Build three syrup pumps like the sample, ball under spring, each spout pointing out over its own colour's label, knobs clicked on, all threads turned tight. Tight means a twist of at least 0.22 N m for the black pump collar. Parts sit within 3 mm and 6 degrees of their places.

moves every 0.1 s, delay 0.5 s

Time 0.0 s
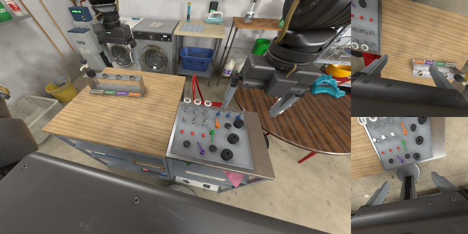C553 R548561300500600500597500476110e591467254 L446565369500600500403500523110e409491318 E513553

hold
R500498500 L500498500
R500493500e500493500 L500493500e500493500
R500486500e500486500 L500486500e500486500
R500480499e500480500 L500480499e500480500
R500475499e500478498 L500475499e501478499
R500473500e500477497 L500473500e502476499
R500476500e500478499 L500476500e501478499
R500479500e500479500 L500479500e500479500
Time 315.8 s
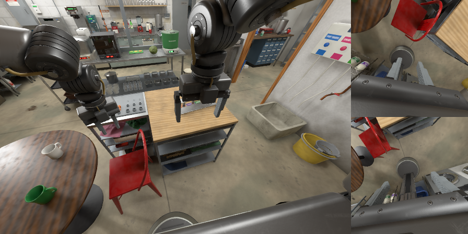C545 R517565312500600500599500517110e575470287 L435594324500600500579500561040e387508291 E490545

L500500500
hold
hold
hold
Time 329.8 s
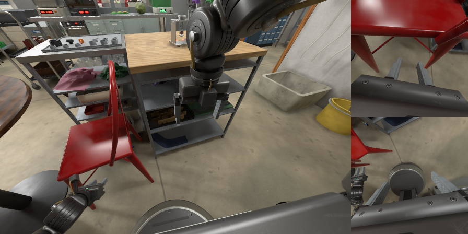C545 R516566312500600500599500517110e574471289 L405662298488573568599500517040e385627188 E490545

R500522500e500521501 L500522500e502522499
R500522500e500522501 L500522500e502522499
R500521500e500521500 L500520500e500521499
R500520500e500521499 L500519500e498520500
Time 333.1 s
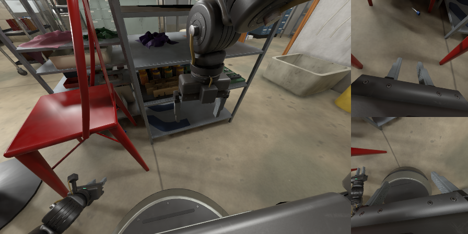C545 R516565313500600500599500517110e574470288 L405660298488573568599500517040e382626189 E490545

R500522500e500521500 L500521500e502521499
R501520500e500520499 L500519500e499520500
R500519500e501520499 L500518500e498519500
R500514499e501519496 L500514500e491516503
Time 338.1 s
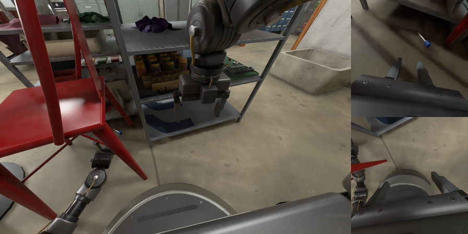C545 R516565312500600500599500517110e574470288 L393672354466559573591500542040e397640239 E490545

L495500530498492499500
L496500530498492499500
L496500530498493499500
L496500530498493499500
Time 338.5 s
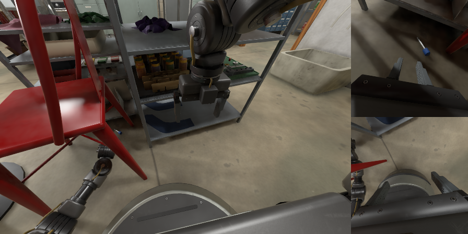C545 R516565312500600500599500517110e574470288 L391672366460561568586500550036e400637254 E490545

L496499527499494498500
L497499522499495499500
L497500514499497499500
L500500507
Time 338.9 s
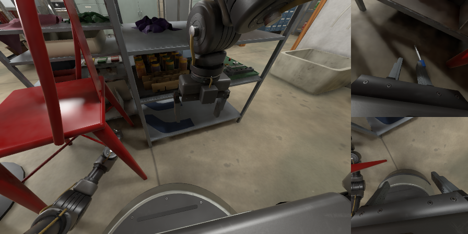C545 R516565312500600500599500517110e574470288 L389672379454564562580500560036e407632270 E490545

L499500502500499500500
hold
hold
hold
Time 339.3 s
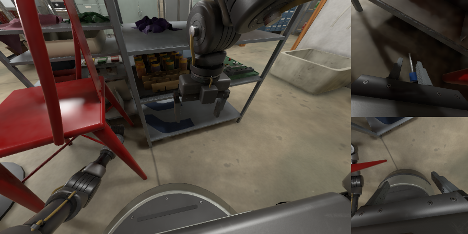C545 R516565312500600500599500517110e574470288 L387672389451565557576500565036e412625282 E490545

hold
L499505502
L497510505500499500500
L497512506
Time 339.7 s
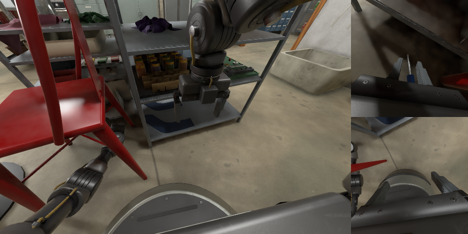C545 R516565312500600500599500517110e574470288 L387672389450565557575500566036e413625283 E490545

L497512505500499500500
L498510503
L500508502
hold
L500501500
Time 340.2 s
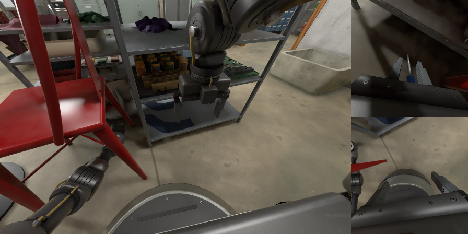C545 R516565312500600500599500517110e574470288 L386675391450565556575500567036e415623285 E490545

hold
L499500500500500500471
hold
hold
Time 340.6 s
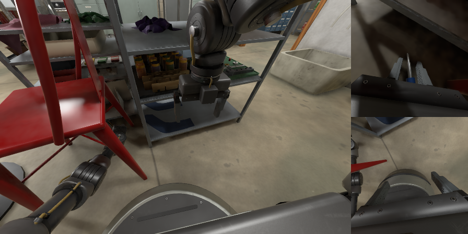C545 R516565312500600500599500517110e574470288 L386679392449566556574500567036e417621288 E490545

L500500500
hold
hold
hold
L500500500500500500497
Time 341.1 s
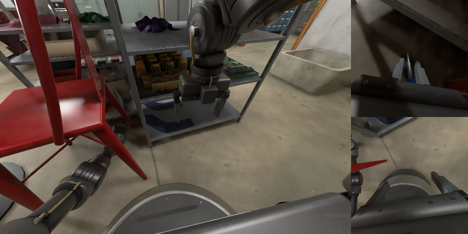C545 R516565312500600500599500517110e574470288 L386679392449566556574500567014e417621288 E490545

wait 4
L501495498
L503489495
L504485494
L504485495e498506492
L502489497e500503496
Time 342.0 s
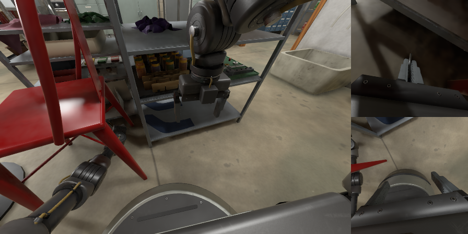C545 R516565312500600500599500517110e574470288 L386679392449565556574500567009e417621288 E490545

L501494498e499502498
hold
hold
hold
